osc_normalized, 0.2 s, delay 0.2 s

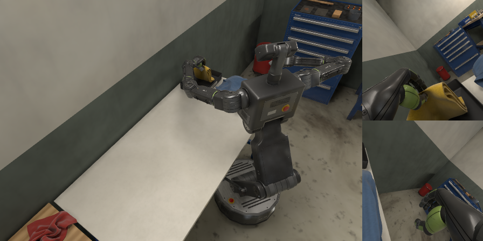R 404 -341 200, 20 -6 -98, 93 -31 21, 31, tips 15 24 124, 21 70 125, 4 70 125, -13 71 122, -28 73 109. L 707 86 175, 31 -43 -85, -49 69 -53, 6, tips 15 -38 123, 21 -59 125, 4 -59 125, -13 -55 121, -28 -57 110. Base. Camera -790 753 1294, 66 -20 -73, -35 -94 -6

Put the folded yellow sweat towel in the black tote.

[0.000, 0.002, 0.001, 0.000, 0.000, 0.000, 0.34, 0.000, 0.000, 0.000, 0.000, 0.000, 0.000, 0.000, 0.000, 0.000, 0.000, 0.000, 0.000, 0.000, 0.000, 0.000, -0.045, 0.072, -0.079, -0.014, -0.001, -0.006, 1.00, 0.000, 0.000, 0.000, 0.000, 0.000, 0.000, 0.000, 0.000, 0.000, 0.000, 0.000, 0.000, 0.000, 0.000, 0.000, 0.000, 0.000, 0.000]
